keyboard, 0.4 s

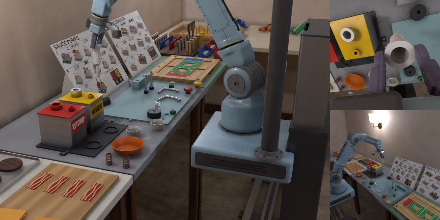R -271 400 1632, -29 95 11, 34 0 94, 37. Base. Camera 688, 0 38 93, 100 1 0

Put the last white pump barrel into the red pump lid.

> a40 r11 s87 x9
